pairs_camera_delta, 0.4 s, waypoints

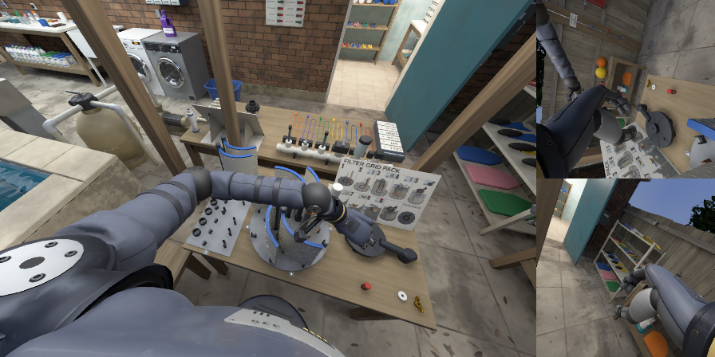R 822 116 539, 34 26 90, 71 -70 -6, 34, tips 15 22 124, 23 72 126, 6 72 125, -10 40 66, -21 39 59. L 257 169 544, 41 30 86, -70 -50 51, 35, tips 14 -22 125, 24 -72 125, 6 -72 126, -10 -40 66, -21 -40 59. Base. Head 18 51. Camera 1584, 0 -63 -78

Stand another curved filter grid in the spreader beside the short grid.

R: position x=-1 y=+0 z=+0 thumb thumb_x=+0 thumb_y=+0 thumb_z=+0 index index_x=+0 index_y=+0 index_z=+0 middle middle_x=+0 middle_y=-1 middle_z=+0 ring ring_x=+0 ring_y=+0 ring_z=+0 little little_x=+0 little_y=+0 little_z=-1 | L: position x=-92 y=-104 z=+11 rotation rx=-2.5 ry=-13.1 rz=-20.7 grip=+1 thumb thumb_x=+0 thumb_y=+0 thumb_z=+0 index index_x=+0 index_y=+1 index_z=+0 middle middle_x=+0 middle_y=+0 middle_z=+0 ring ring_x=+0 ring_y=-1 ring_z=-1 little little_x=+0 little_y=+0 little_z=+0 | base forward=+0 left=+0 turn_left=+0.0
